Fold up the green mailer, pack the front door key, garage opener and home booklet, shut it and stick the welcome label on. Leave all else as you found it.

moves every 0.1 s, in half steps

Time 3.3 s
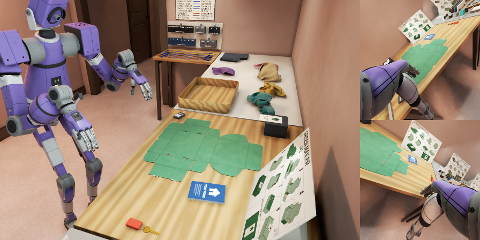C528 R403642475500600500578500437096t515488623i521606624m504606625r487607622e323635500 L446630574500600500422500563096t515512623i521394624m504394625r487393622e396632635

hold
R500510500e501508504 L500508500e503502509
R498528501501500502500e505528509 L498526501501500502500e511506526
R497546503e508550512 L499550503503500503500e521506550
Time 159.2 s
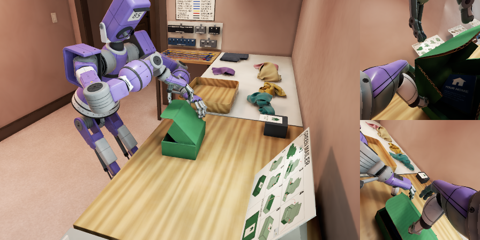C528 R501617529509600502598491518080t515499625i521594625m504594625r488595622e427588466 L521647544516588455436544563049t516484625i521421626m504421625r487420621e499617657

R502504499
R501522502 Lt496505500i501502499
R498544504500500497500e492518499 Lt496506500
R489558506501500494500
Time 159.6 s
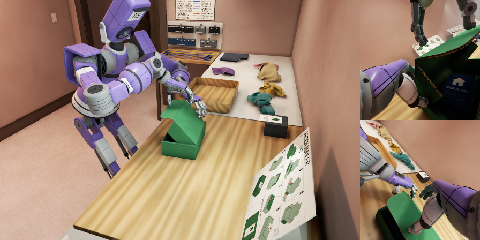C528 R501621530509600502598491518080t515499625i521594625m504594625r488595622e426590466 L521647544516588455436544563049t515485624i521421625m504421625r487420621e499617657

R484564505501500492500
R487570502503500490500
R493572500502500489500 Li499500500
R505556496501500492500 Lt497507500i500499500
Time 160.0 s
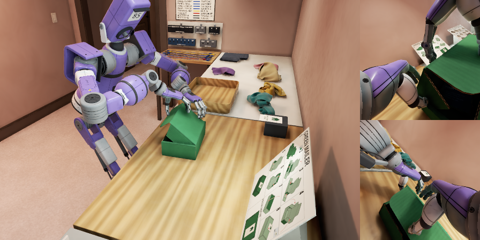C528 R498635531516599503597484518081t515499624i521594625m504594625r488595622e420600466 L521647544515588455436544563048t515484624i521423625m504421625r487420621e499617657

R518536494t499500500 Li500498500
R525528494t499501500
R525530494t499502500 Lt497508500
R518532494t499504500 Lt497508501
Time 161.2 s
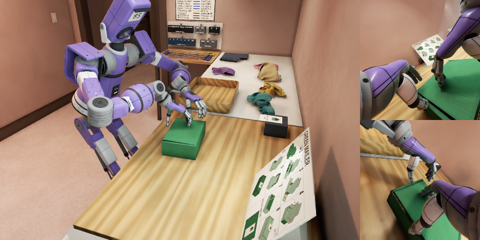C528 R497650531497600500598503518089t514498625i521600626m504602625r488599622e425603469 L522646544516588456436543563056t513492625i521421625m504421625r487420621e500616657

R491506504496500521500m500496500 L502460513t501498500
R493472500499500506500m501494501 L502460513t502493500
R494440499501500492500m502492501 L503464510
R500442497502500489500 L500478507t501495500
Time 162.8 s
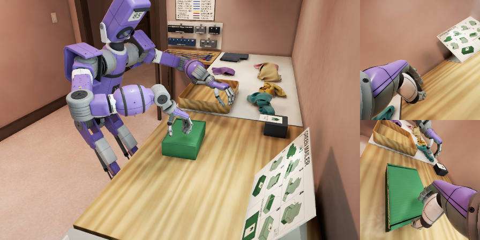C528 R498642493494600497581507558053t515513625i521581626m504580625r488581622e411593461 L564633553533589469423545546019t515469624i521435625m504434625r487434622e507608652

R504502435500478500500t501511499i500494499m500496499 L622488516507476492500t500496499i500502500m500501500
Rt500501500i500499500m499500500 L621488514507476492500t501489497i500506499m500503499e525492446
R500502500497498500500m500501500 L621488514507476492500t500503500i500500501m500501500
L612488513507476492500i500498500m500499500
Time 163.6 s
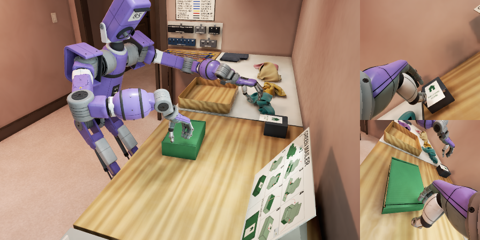C528 R499642485495600495575507566050t515515625i521579626m504579625r488580622e412594462 L600629558544589484417546531022t515472624i521435626m504434625r487434622e514605635

L500502500
hold
L501518502496498488500
L501548502487498470500
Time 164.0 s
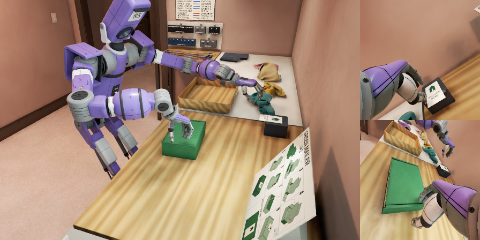C528 R499642485495600495575507566050t515515625i521579626m504579625r488580622e412594462 L600630558547587484418549530022t515472624i521435626m504434625r487434622e514607635

R500500500 L498572501483500458500
L497570500483502458500
L497560500487502462500e454578485
L497552500489500468500e456570475
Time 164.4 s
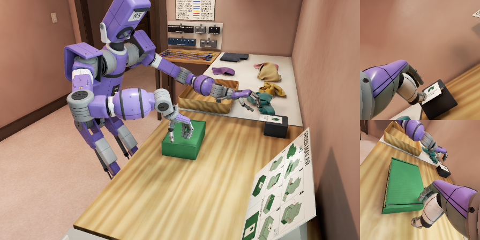C528 R499642485495600495575507566050t515515625i521579626m504579625r488580622e412594462 L601642558569568475436573523022t515472624i521435626m504434625r487434622e505623635

L498552501489498468500e458562467
L507554500490498470500e467550452
L522546493490500473500
L532538483493502480500
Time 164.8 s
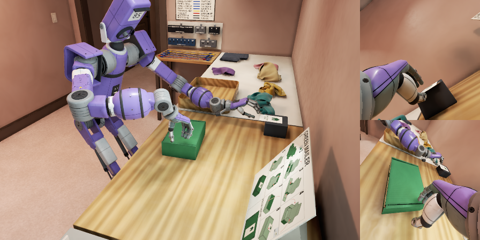C528 R499642485495600495575507566050t515515625i521579626m504579625r488580622e412594462 L603652558581551471452586517022t515472624i521435626m504434625r487434622e499633625

L543516478i500501500m500501500
L538500484t500496500i500505500m500505500r500505500
Li500506500
Li500506500m500505500r500505500
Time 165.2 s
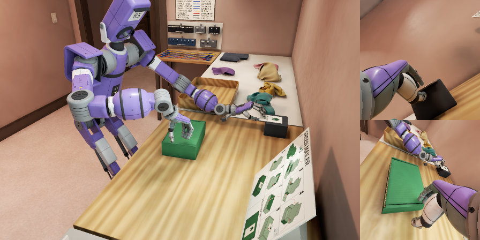C528 R499642485495600495575507566050t515515625i521579626m504579625r488580622e412594462 L610654554583547469456588516016t515470624i521439626m504438625r487438622e503628615

Lt500497501i500506500m500505500r500505500
Lt500497501i500506500m500505500r500505500
Lt500496500i500506500m500505500r500505500
Lt500494500i500506500m500505500r500505500
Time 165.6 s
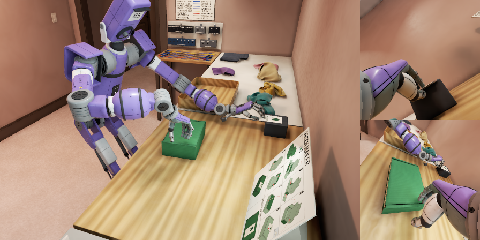C528 R499642485495600495575507566050t515515625i521579626m504579625r488580622e412594462 L610654554583547470456588516007t515466625i521445626m504444625r487443622e503628615

Lt500494500i500502500m500505500r500505500
Lt500495500i500501499m500505500r500505500
Lt500493499m500501499
Lt500492497i499508498m500503498r500505500
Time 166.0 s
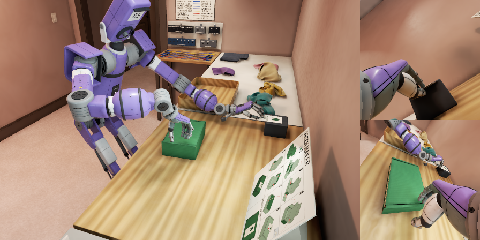C528 R499642485495600495575507566050t515515625i521579626m504579625r488580622e412594462 L610654555583547470456588516002t515463625i521446626m504446626r487449622e503628615

Lt501484494i499512497m500505497r501503499
Lt502478491i498517494m500508496r501505498
Lt502477491i499515494r501505498
Lt502479491r501504498
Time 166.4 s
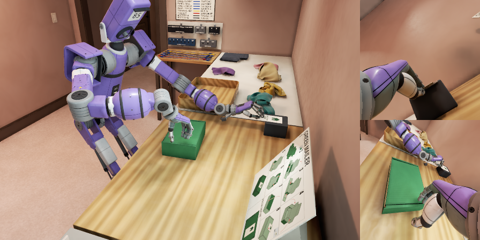C528 R499642485495600495575507566050t515515625i521579626m504579625r488580622e412594462 L610653554583546470457589516000t515460624i519449626m503448625r487450622e503628615

Lr501505498
hold
Lr501504498
hold
L500496497
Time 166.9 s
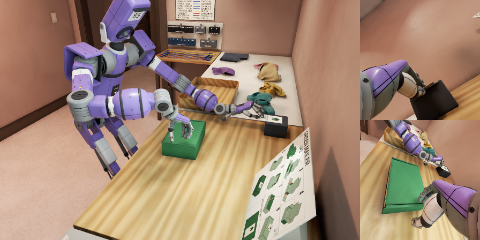C528 R499642485495600495575507566050t515515625i521579626m504579625r488580622e412594462 L610653555583546470457589516000t516461624i524449626m503448625r488450622e503628615

L500476497
L499460498
L497452500
L498442501i496513494r500501500
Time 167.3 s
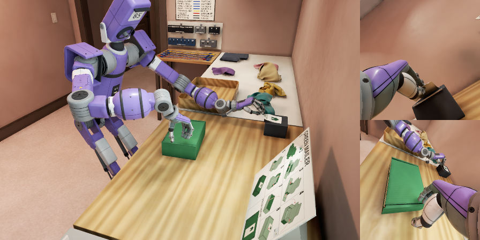C528 R499642485495600495575507566050t515515625i521579626m504579625r488580622e412594462 L610646554583547470456588516000t516459624i524450626m503448625r488454620e503629619

L501426502
L497416500
L490414497
L464434485
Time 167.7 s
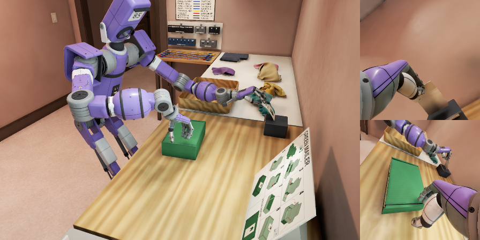C528 R499642485495600495575507566050t515515625i521579626m504579625r488580622e412594462 L609630554583547470456588516000t514459623i520449626m503448625r488454620e503628623

L426464471500498500500
L390490457e475528526
L378500454500496500500e469534516
L374504452t503482493e464538502
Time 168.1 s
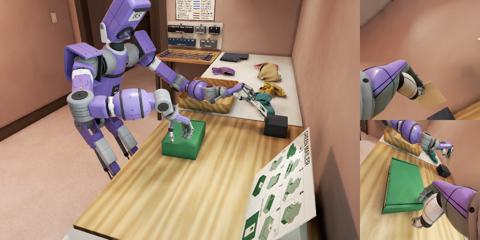C528 R499642485495600495575507566050t515515625i521579626m504579625r488580622e412594462 L589625547583547471455588515000t514459623i520449626m503448625r488454620e499633629

L376504451e460540487
L376502451500496500500e459540478
L373502450e456540468
L370502450500496500500e453540460
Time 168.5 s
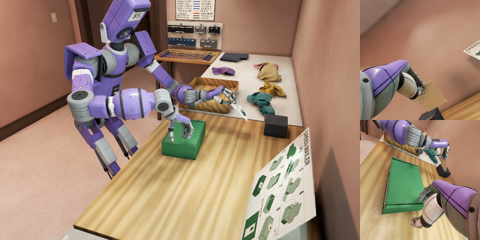C528 R499642485495600495575507566050t515515625i521579626m504579625r488580622e412594462 L563625537584547472455588515000t514459624i520449626m503448625r488454620e490641625

L373504450e449538456
L372504449499496498500e444536449
L374502449e442532443
L372502449500496500500e438528441
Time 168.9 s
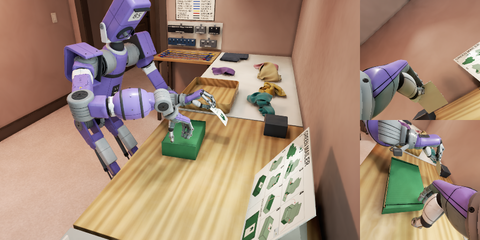C528 R499642485495600495575507566050t515515625i521579626m504579625r488580622e412594462 L536626526584547474455588513000t514459624i520449626m503448625r488454620e479649615

L373502450e434524439
L370502450500498500500e430518437
L373502450500496500500e430514437
L408500464
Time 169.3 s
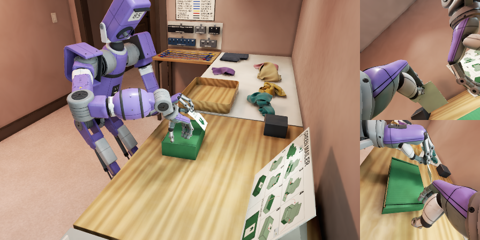C528 R499642485495600495575507566050t515515625i521579626m504579625r488580622e412594462 L510626517585547476454588513000t514459624i520449626m503448625r488454620e465653602

L454500482
hold
hold
hold
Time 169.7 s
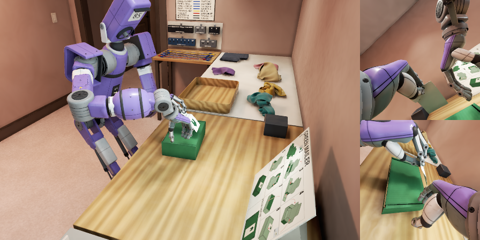C528 R499642485495600495575507566050t515515625i521579626m504579625r488580622e412594462 L504626514585547477454588512000t514459624i520449626m503448625r488454620e462653599

hold
L500524500
L497548500
L476562505
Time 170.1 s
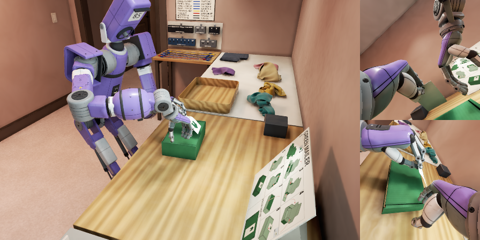C528 R499642485495600495575507566050t515515625i521579626m504579625r488580622e412594462 L504631514585547477454588512000t514459624i520449626m503448625r488454620e461653601

L457560512
L455554514503500508500
R502502506 L469546508505500516500
R512508543e515496504 L485538504506500518500
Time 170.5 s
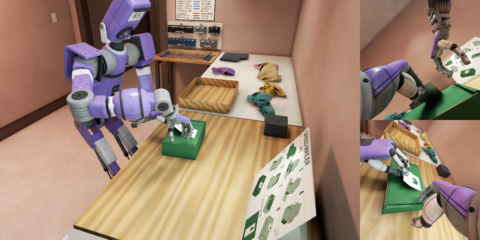C528 R499642485495600495575507566050t515515625i521579626m504579625r488580622e412594462 L496642516582552477450585514000t514459624i520449626m503448625r488454620e455656604

R524514585 L494532502504500515500
R532516609 L498526501502500513500e496500501
R528520601 L500520500504500515500e499500498
R512528563 L504514499508500527500t503483493i499515493r500502499
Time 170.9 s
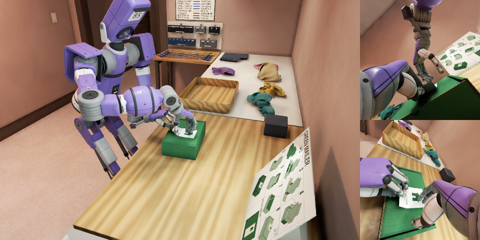C528 R504646504495600495575507566050t515515625i521579626m504579625r488580622e421595465 L495648517576561479441579516000t515459624i520449626m503448625r488452621e453656605

R498538524 L510510497512500543500e498496477
R495538504 L514506495516500551500i499514494m501505498r501505497e521488464
R497534500 L512504496514500549500t502486495i499511496m501503499r501504498e537484462
R498530497 L506506498510500533500t501494498i500503499m500501500r500501500e534488475
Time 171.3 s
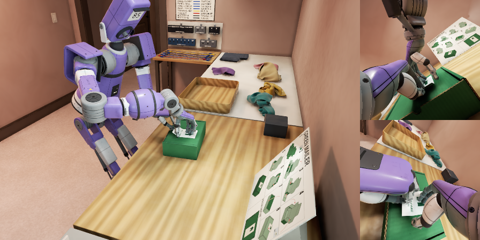C528 R504651508496600496575505566048t515515625i521577625m504578625r488580622e421598466 L496650516554583485420556522000t515461624i519450625m504449625r487451621e456654599

Lt500499500i501499500m500499500r500499500
Ri500504501m499502501 Lt500499499i501496501m499499500r500498500
Ri500505501 Lt500498499i500496500m500498500r500497500
Ri500506501m499503502 Lt500499499i500493501m500497500r500497500
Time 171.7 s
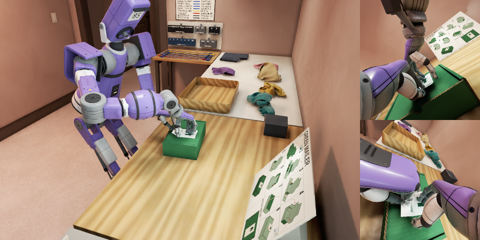C528 R505651508498600497575504566048t515515625i521576625m504578624r488580622e421598466 L495650517549586486417550523001t515464625i521449626m503447625r487449621e458653597

Ri500506501 Lt500503499i500491499m500493500r500493500
Ri500507502m500504502 Lt500509499i500484499m500489500r501490500
R496526495 Lt500512500i500490496
Ri500508502 Lt500513501i501492499r500492500
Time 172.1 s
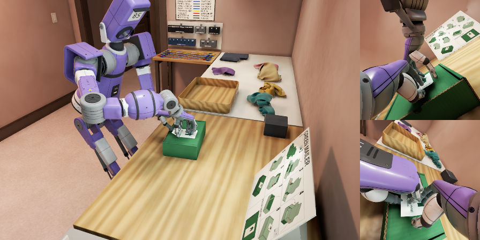C528 R505651508498600497575504566048t515514625i521576625m504578625r488580622e421598465 L496650517548587487417550523013t515465622i520436625m503437625r488440621e458653597

Ri500509501m499505502 Lt500514502i501499501e508498501
Lt500514502
Ri500510501 L499500498t500515502e514496499
Lt500516502e513498500
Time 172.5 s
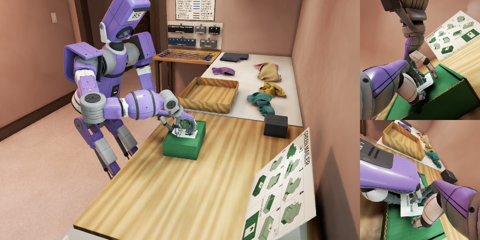C528 R504651508498600497575504566048t515514625i521576626m504578625r488580622e421598465 L496650517548586487417550523018t515468622i521435626m503435625r487436621e461653597

Ri500511500m499506501 L497500500
Ri500512500 L494502499t499515503
L493500500t499515503
Ri500512501 L496502501e504500502
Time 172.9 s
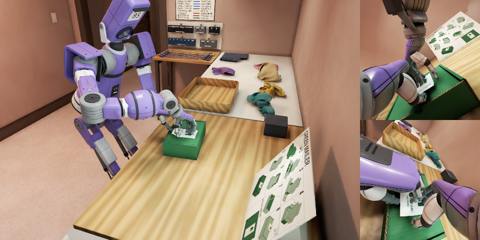C528 R504651508498600497575504566049t515514625i521578625m504579625r488580622e421598465 L495649517548586486417550523023t515473624i521435626m503435625r487436621e461652597

Rm500505502 L496502501e510498500
L493502500e507498500
Ri500512500 L490500503
Ri500513500 L488500504t499508502e503500500
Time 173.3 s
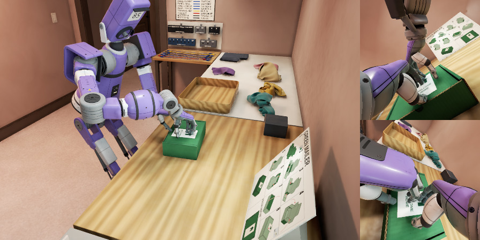C528 R504651508498600497575504566050t515514625i521578625m504580625r488580622e420598465 L493649517548587487417550523027t515477625i521435626m503435625r487435621e462652597

L488500504t499506501e507498500
L493500500t499504501e507498500
Lt499504500
Lt499503500
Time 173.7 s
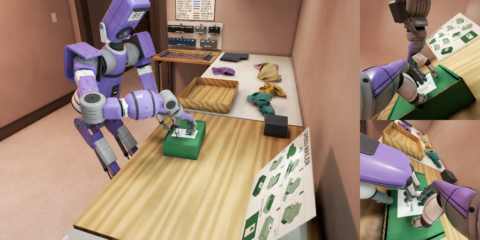C528 R504651508498600497575504566050t515514625i521579625m504580625r488580622e420598465 L491648518548587487417550523026t515476625i521435626m503435625r487435621e463652596

Lt499503500
R494526499 L506498505501500504500t499502500
R480520503 L532480539504500519500
R463514508 L562462573510502533500t500505500i500497500m501496501r500496500e532496523
R451514514 L588456581510506533500t501506499i500491500m501491501r500490500e553490530
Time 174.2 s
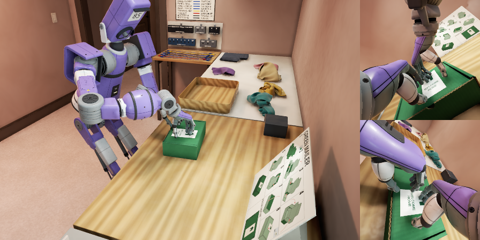C528 R501650508498600496575504566057t515514625i521589625m503584625r488580622e418598464 L497645525537592489411538525028t514478625i521435626m504435625r487435621e466652599

R448514514i501498500m501500502 L599460568507510522500t501509499i500486500m500486500r500485500e561484532
R445514514i500491500m501499502 L607462560506514515500t501506499e565480536
R450508510i500490500m501497502 L611464554506516511500t500503500e568474541
R463476500m502496501 L618464554504516509500e574464549
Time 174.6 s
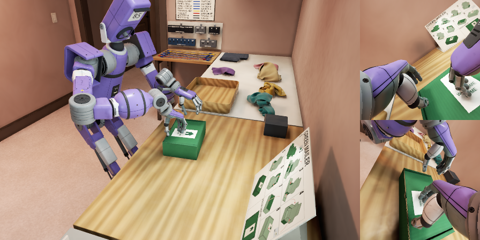C528 R492650511497600496575505566054t515514625i521583625m503584626r488580622e411597462 L518637539523597491410525535050t515486624i521421626m504421625r487420621e480647607

R484444482501500504500i500497500m502495501 L607468550503516508500e573460550
R499438448503504500500m500497499 L566478531501510504500e548470537
R502460416502508499500i500499500m500498498 L523494510
R501472394503510498500m499500498
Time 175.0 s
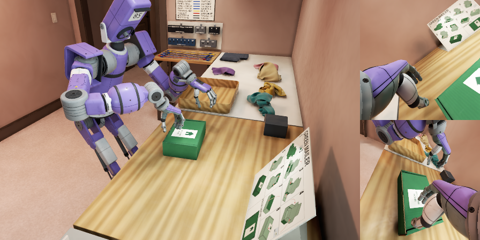C528 R490640502497600497577505564051t515514625i521580625m504579626r488580622e405592460 L533632546519598491412521542050t515486625i521421626m504421625r487420621e490641614

R501478392505510496500
R506478391504512495500
R506480401502510496500
R502488439502506499500
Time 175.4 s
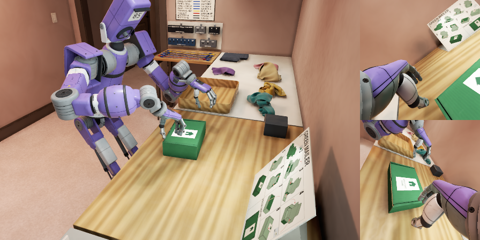C528 R491636480500600500582500558051t515514625i521579625m504580625r488580622e400591459 L533632546519598491412521542050t515486625i521421626m504421625r487420621e490641614

R499496476
hold
R500502500
hold
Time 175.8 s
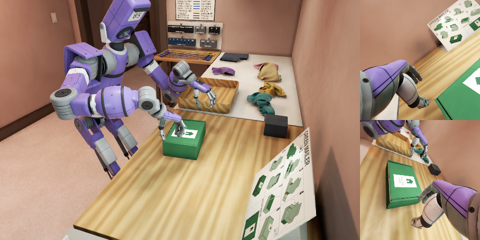C528 R491635477500600500582500557051t515514625i521579625m504580625r488580622e399591459 L533632546519598491412521542050t515486625i521421626m504421625r487420621e490642614

hold
hold
hold
hold
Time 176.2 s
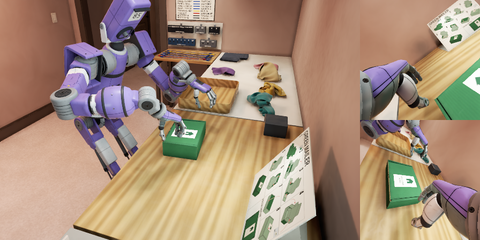C528 R491635477500600500582500557051t515514625i521579625m504580625r488580622e399591459 L533632546519598491412521542050t515486625i521421626m504421625r487420621e490642614

hold
hold
hold
hold
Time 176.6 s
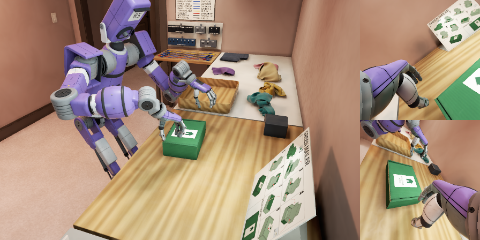C528 R491635477500600500582500557051t515514625i521579625m504580625r488580622e399591459 L533632546519598491412521542050t515486625i521421626m504421625r487420621e490642614

done
